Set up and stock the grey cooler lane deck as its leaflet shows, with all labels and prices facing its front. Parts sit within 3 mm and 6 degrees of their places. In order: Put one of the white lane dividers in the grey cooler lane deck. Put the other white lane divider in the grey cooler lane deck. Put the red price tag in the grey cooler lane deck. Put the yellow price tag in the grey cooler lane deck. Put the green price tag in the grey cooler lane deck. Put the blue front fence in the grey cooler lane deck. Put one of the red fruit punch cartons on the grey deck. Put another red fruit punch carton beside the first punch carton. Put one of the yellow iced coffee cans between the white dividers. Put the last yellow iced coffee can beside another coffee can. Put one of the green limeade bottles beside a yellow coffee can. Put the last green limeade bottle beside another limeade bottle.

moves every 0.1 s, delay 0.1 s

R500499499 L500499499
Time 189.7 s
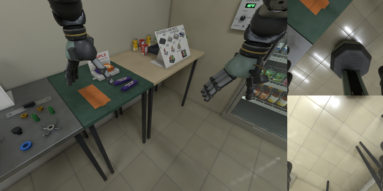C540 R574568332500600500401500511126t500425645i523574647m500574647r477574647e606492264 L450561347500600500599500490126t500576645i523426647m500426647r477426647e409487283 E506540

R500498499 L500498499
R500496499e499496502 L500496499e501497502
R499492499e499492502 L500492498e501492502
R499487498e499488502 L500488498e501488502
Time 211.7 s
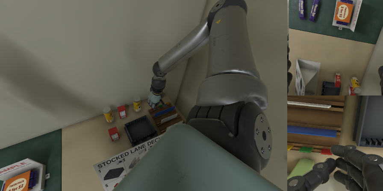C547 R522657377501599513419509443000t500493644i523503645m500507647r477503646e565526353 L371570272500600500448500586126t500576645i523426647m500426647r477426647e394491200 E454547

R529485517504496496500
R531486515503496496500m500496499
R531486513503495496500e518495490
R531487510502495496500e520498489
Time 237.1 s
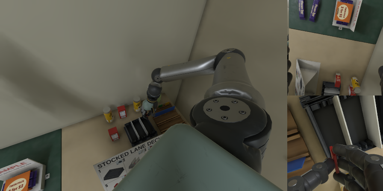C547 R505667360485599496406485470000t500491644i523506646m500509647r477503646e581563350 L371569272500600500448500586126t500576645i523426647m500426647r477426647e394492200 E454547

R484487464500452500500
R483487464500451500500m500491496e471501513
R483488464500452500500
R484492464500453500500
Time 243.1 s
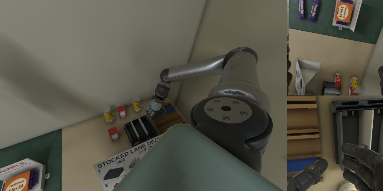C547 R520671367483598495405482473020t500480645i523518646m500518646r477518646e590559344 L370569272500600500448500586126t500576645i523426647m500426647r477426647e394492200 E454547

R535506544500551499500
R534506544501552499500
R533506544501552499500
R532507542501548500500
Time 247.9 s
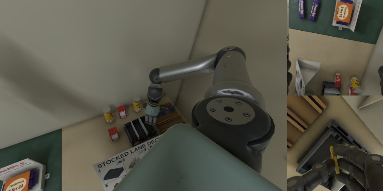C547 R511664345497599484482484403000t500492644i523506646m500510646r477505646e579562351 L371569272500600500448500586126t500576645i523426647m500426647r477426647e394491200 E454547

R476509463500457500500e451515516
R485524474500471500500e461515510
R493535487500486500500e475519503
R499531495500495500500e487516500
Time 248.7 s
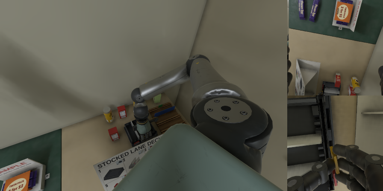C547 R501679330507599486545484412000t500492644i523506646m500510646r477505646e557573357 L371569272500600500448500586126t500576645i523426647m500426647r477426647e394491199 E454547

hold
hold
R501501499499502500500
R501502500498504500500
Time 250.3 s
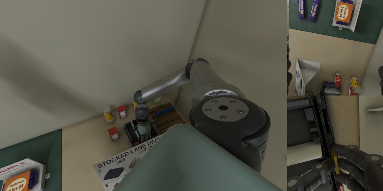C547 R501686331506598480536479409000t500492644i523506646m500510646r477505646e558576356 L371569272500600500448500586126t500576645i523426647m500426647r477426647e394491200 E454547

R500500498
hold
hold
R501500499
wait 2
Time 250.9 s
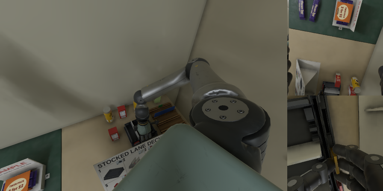C547 R501686331506598480536479409000t500492644i523506646m500510646r477505646e558576357 L371569272500600500448500586126t500576645i523426647m500426647r477426647e394491200 E454547

Rt500504498i500499499m500495498r500499500
Rt500499500i500500501m500499500r500499500
Ri500501500m500501500r500501500
Ri500501500
Rt500499500i500501500m500501500r500502500
Ri500502500m500501500r500502500
Rt500495500i500506500m500505500r500507500
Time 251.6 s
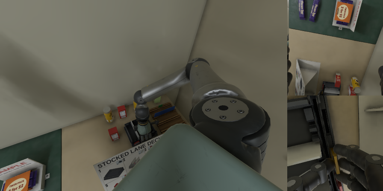C547 R501686331506598480536479409004t500490644i523507646m500512647r477507646e558576356 L371569272500600500448500586126t500576645i523426647m500426647r477426647e394491200 E454547

Rt500490500i500512500m500509500r500513500
Rr500516500
Rt500493501i500507500m500505500r500509501
Rt500495501m500501500r500503501
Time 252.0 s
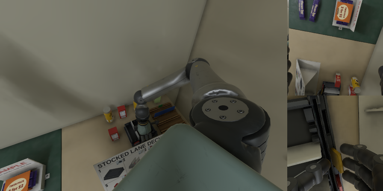C547 R502687330506598480536479409020t500482644i523518646m500520647r477520646e558576356 L371569272500600500448500586126t500576645i523426647m500426647r477426647e394491200 E454547

Rt500496501m500499500r500499501
Rt500496501r500498500
Rt500496501
Rt500495501
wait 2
R500499500t500496502
R499499502t500496502
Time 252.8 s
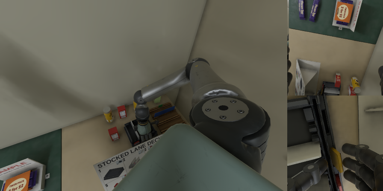C547 R501686331506598480536480409022t500479644i523519646m500519647r477519647e558576357 L371569272500600500448500586126t500576645i523426647m500426647r477426647e394492200 E454547

R499500502
R499500502
R498500502
Rt500499500
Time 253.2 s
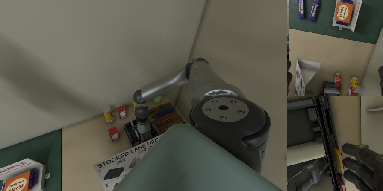C547 R501686332506598480536479409024t500477646i523519646m500519647r477519647e557576357 L371569272500600500448500586126t500576645i523426647m500426647r477426647e394492200 E454547

R500499500t500502499
hold
hold
R500499499
hold
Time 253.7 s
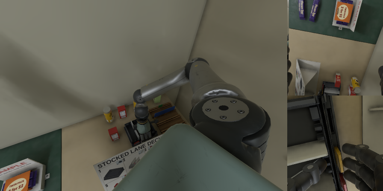C547 R501686332506598480536479409023t500478645i523519646m500519647r477519647e557576357 L371569272500600500448500586126t500576645i523426647m500426647r477426647e394491200 E454547

Rt500501500
R500498499
R500490499t500501500
R501481500500501500500
R504470506500509500500
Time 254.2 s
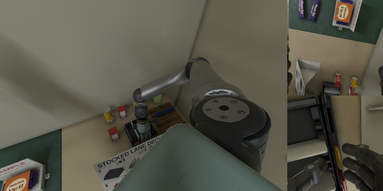C547 R501682332506598480535480409022t500479645i523519646m500519647r477519647e559574357 L371569272500600500448500586126t500576645i523426647m500426647r477426647e394491200 E454547

R508464513500519500500
R514473523500533500500
R519488531500544499500
R520496535500548500500
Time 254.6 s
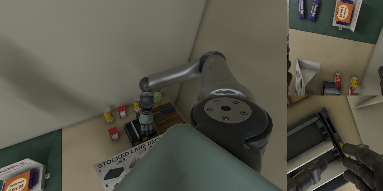C547 R506671342497598480490480403022t500479645i523519646m500519647r477519647e573567354 L371569272500600500448500586126t500576645i523426647m500426647r477426647e394491200 E454547

R520498537500550500500
R520499536500551500500
R519499535500550500500
R519498534500550500500
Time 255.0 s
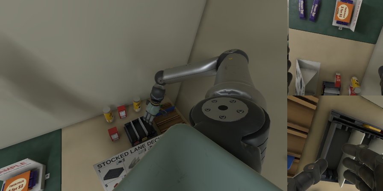C547 R514671359484598487425479437022t500479645i523519646m500519647r477519647e585562347 L371569272500600500448500586126t500576645i523426647m500426647r477426647e394492200 E454547

R519498534500550500500
R519498534501550500500
R519499534501550500500
R518499534500549500500
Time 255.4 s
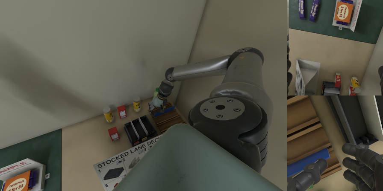C547 R521671373480598500402480498022t500479645i523519646m500519647r477519647e590559344 L370569272500600500448500586126t500576645i523426647m500426647r477426647e394492200 E454547

R518500533500548500500
R517503532500547500500
R515506529500544500500
R513512526501539500500e487507510
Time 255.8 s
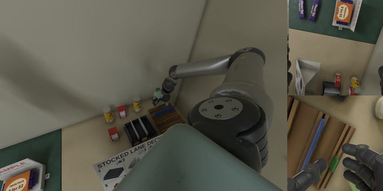C547 R529672388485598513426480564022t500479645i523519646m500519647r477519647e591559343 L370569272500600500448500586126t500576645i523426647m500426647r477426647e394492200 E454547

R512518523501534500500
R507518515501522500500
R505517504500510499500
R501509500
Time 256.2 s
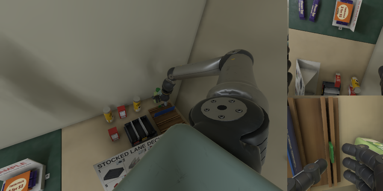C547 R533681397492598518459481589022t500479645i523519646m500519647r477519647e585563347 L370569272500600500448500586126t500576645i523426647m500426647r477426647e394492199 E454547

hold
hold
hold
hold
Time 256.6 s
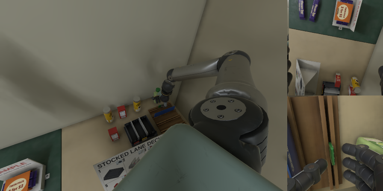C547 R533682397492598518459480589022t500479645i523519646m500519647r477519647e585564348 L370569272500600500448500586126t500576645i523426647m500426647r477426647e394492200 E454547

R500499499
R501502499t500504500i500497500m500497500r500497500
R501508498t500505500i500496500m500495500r500495500
R501511498500500501500t500505500i500496500m500495500
R501511498t500505500i500495500m500495500r500495500
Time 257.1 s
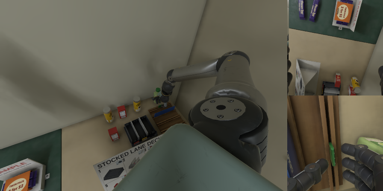C547 R534684397492598518459480589017t500482645i523517646m500517647r477517647e584564348 L370569272500600500448500586126t500576645i523426647m500426647r477426647e394492200 E454547

R501508499t500505500i500495500m500495500r500495500
Rt500505500i500495500m500495500r500495500
R500500498t500505500i500495500m500495500r500495500
Rt500505500i500495500m500495500r500495500
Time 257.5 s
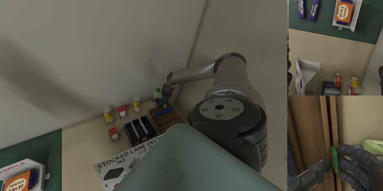C547 R534687397491598518459480589006t500487645i523512646m500511647r477511647e583566348 L370569272500600500448500586126t500576645i523426647m500426647r477426647e394492200 E454547

Rt500505500i500495500m500497500r500495500
Rt500500499i500495500m500500499r500495500
R500499499t500504498i500499499m500496498r500499499
Rt500508496i500498498m500494497r500498498
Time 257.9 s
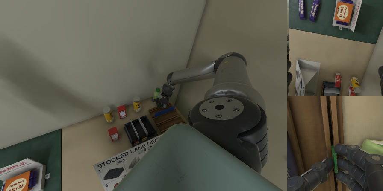C547 R534688397491598518459480589002t500490646i523508647m500510647r477506647e583566348 L370569272500600500448500586126t500576645i523426647m500426647r477426647e394492200 E454547

Ri500498498m500494498
Ri500497499
Rm500494498
hold
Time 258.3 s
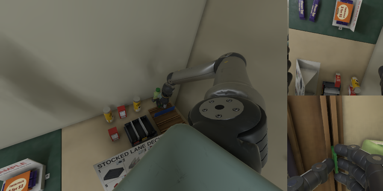C547 R534688397491598518459480589001t500491645i523508646m500509647r477504645e583566348 L370569272500600500448500586126t500576645i523426647m500426647r477426647e394492200 E454547

Ri500496498
R500498499
hold
hold
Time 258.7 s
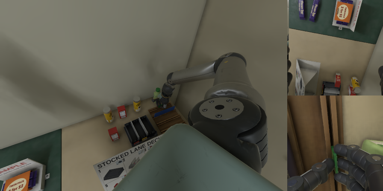C547 R534688397491598518459480589001t500491645i523507646m500509647r477504645e583566348 L370569272500600500448500586126t500576645i523426647m500426647r477426647e394492200 E454547

hold
R500489499
R499478497500499500500
R498467491500490500500
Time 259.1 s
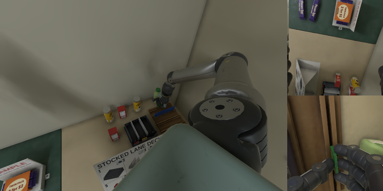C547 R534683397491598518459480589001t500491645i523507646m500510647r477504645e585564347 L371569272500600500448500586126t500576645i523426647m500426647r477426647e394492199 E454547

R495462484500478500500i500498499
R493469476500465499500
R491482470499455499500t500508496m500492497r500499500
R489490467499449499500t500509496i500497499m500491497
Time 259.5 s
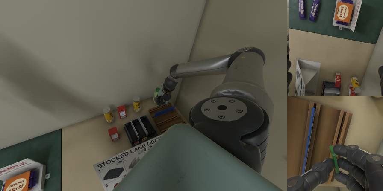C547 R531671389486598513427480566001t500491645i523506646m500510647r477504645e591559344 L370569272500600500448500586126t500576645i523426647m500426647r477426647e394492200 E454547

R488493466499448499500t500510496r500498500
R489494466499449499500r500498499
R489493465499448499500t500509496
R488493466500448500500
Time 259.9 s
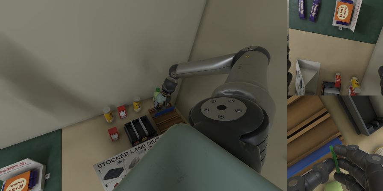C547 R526668372482598497403482485000t500492644i523507646m500510647r477503645e593557342 L370570272500600500448500586126t500576645i523426647m500426647r477426647e394492200 E454547

R488493465500448500500
R488493465500448499500m500490496r500501500
R488493466500448499500
R488495465500449499500e483507512
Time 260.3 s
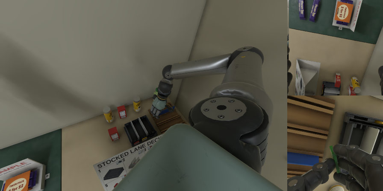C547 R521665357490599486443483419000t500492644i523506646m500510647r477504645e589559345 L370569272500600500448500586126t500576645i523426647m500426647r477426647e394492200 E454547

R488498466500450500500e479508513
R488503466500451500500e476509514
R490509467501454500500
R490519471501459500500
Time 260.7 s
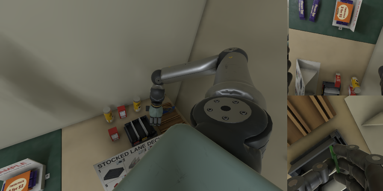C547 R516667343502599484512484402000t500492644i523506646m500510647r477504645e580563351 L371570272500600500448500586126t500576645i523426647m500426647r477426647e394492200 E454547

R493529476500466500500
R496527486500480500500
R499520493500492500500
R500511497
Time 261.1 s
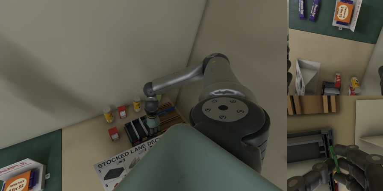C547 R514677337507599486544484412000t500492644i523506646m500510647r477504645e572569353 L371570272500600500448500586126t500576645i523426647m500426647r477426647e394492200 E454547

hold
hold
Rm500489495
hold
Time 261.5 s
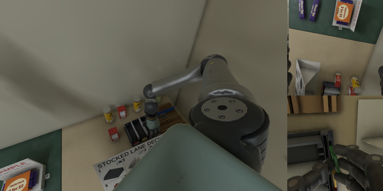C547 R514679337507599486544484412000t500492644i523506646m500510647r477504645e571571354 L371570272500600500448500586126t500576645i523426647m500426647r477426647e394492200 E454547

R500500500499502500500
R501502501498505500500
R501502501497507500500
R501503500497507500500
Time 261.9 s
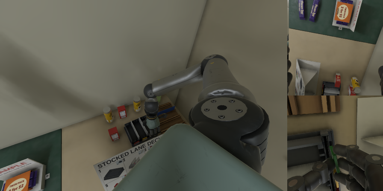C547 R514680337506598482539481410000t500492644i523506646m500510647r477504645e572571353 L371570272500600500448500586126t500576645i523426647m500426647r477426647e394492200 E454547

R501508500498506500500
R501512500498505500500
R501513499
R500510499
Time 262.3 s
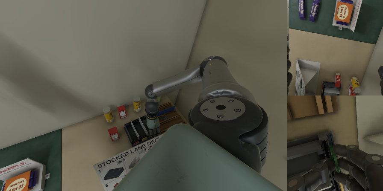C547 R514684337505598479532478408000t500492644i523506646m500510647r477504645e571572353 L371570272500600500448500586126t500576645i523426647m500426647r477426647e394492200 E454547

R500505499
hold
hold
hold
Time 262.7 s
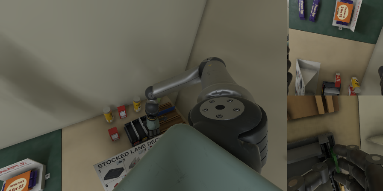C547 R514686337505598479532478408000t500492644i523506646m500510647r477504645e571573353 L371570272500600500448500586126t500576645i523426647m500426647r477426647e394492200 E454547

hold
R500500499
hold
hold
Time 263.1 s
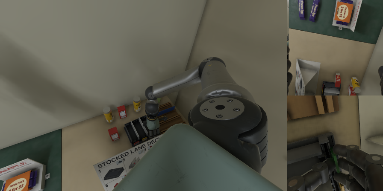C547 R514687337505598479532478408001t500492644i523507646m500510647r477504645e570573353 L371570272500600500448500586126t500576645i523426647m500426647r477426647e394492200 E454547

Rt500506497i500499499m500491496
Rt500502499i500499500m500497499
Rt500499500i500501500m500501500
Rr500501500
Rt500499500i500501500m500501500r500502500
Rt500499500i500501500r500502500
Rt500497500i500503500m500503500r500504500
Rt500492500i500508500m500506499r500510501
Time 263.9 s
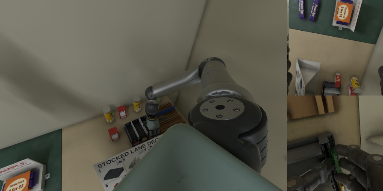C547 R514687337505598479532478408004t500490645i523508646m500512647r477505645e570573353 L371570272500600500448500586126t500576645i523426647m500426647r477426647e394492200 E454547

Rt500490500i500510500m500509499r500514501
Ri500508501m500506500r500511502
Ri500505501m500502500
Rt500496501
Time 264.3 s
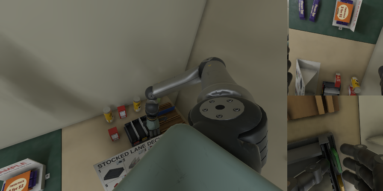C547 R514687337505598479532478408020t500481644i523518647m500520647r477518646e570573353 L371570272500600500448500586126t500576645i523426647m500426647r477426647e394492200 E454547

hold
Rt500497501
Rt500497501
Rt500497501
Rt500496501
hold
R500500500
R499500501
R499500502
R499500502
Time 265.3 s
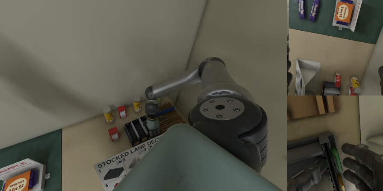C547 R514686338505598479532478408022t500480645i523518647m500519647r477519647e570573353 L371570272500600500448500586126t500576645i523426647m500426647r477426647e394492200 E454547

Rt500499500
Rt500501500
hold
hold
